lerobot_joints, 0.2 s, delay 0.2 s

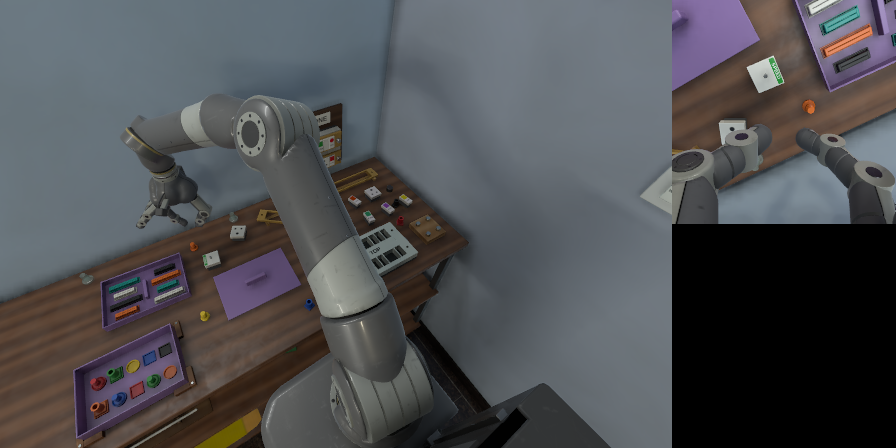R joints 10 51 38 73 -52 75 -46, 721 148 175, 3 3 -100, 56 83 4, 22, tips 0 -24 176, 30 124 157, 0 22 178, -30 124 157. Torso joints 818. Base. Camera 5 114 844, 54 -36 -76, -55 -83 0
{"j1.pos": 9.8, "j2.pos": 51.3, "j3.pos": 38.1, "j4.pos": 73.4, "j5.pos": -52.4, "j6.pos": 74.8, "j7.pos": -46.5, "grip.pos": 15, "thumb_x.pos": 0.0, "thumb_y.pos": -23.7, "thumb_z.pos": 175.7, "index_x.pos": 30.3, "index_y.pos": 124.3, "index_z.pos": 157.0, "middle_x.pos": 0.0, "middle_y.pos": 21.7, "middle_z.pos": 177.8, "ring_x.pos": -30.3, "ring_y.pos": 124.4, "ring_z.pos": 156.9, "t1.pos": 818.5, "forward.pos": 0.0, "left.pos": 0.0, "turn_left.pos": 0.0}

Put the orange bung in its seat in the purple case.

{"j1.pos": 3.0, "j2.pos": 64.5, "j3.pos": 35.5, "j4.pos": 57.8, "j5.pos": -54.7, "j6.pos": 76.1, "j7.pos": -54.8, "grip.pos": 15, "thumb_x.pos": 0.0, "thumb_y.pos": -23.8, "thumb_z.pos": 175.7, "index_x.pos": 30.3, "index_y.pos": 124.4, "index_z.pos": 156.9, "middle_x.pos": 0.0, "middle_y.pos": 21.8, "middle_z.pos": 177.8, "ring_x.pos": -30.3, "ring_y.pos": 124.5, "ring_z.pos": 156.8, "t1.pos": 818.4, "forward.pos": 0.1, "left.pos": 0.0, "turn_left.pos": 0.0}
